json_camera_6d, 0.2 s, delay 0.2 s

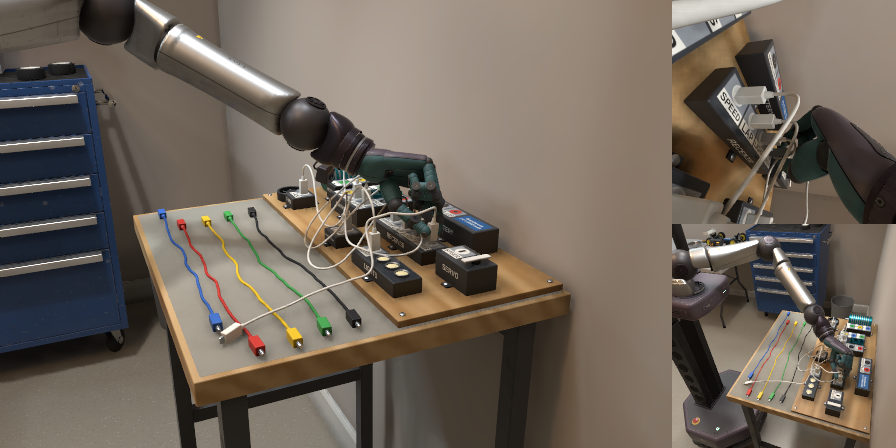R 133 7 899, 36 87 -35, 92 -28 27, 0, tips 8 37 123, 16 58 125, 7 45 63, -10 43 56, -22 42 51. Base. Camera 1190, -2 -94 -34
{"arm": {"position": [0.133, 0.007, 0.899], "rotation": [-0.134, 0.418, 0.899, 0.923, -0.277, 0.267], "gripper": 0.000, "thumb": [0.008, 0.037, 0.123], "index": [0.016, 0.058, 0.125], "middle": [0.007, 0.045, 0.063], "ring": [-0.010, 0.043, 0.056], "little": [-0.022, 0.042, 0.051]}, "base": [0.000, 0.000, 0.000]}

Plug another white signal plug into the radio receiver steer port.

{"arm": {"position": [0.133, 0.006, 0.900], "rotation": [-0.134, 0.419, 0.898, 0.923, -0.277, 0.267], "gripper": 0.000, "thumb": [0.018, 0.059, 0.114], "index": [0.020, 0.035, 0.115], "middle": [0.007, 0.045, 0.063], "ring": [-0.010, 0.043, 0.055], "little": [-0.022, 0.042, 0.051]}, "base": [0.000, 0.000, 0.000]}
